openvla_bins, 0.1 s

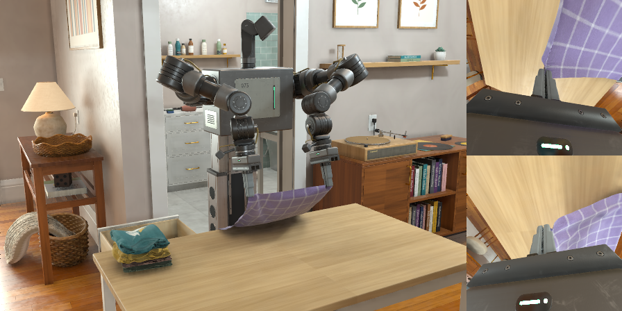R 53 119 1570, 11 99 2, -45 4 89, 1. L 336 97 1729, 16 99 -6, -43 12 89, 2. Base. Camera 1445, -1 -98 -21

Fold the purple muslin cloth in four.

131 134 124 125 128 126 0 131 134 123 125 128 127 0 128 128 128
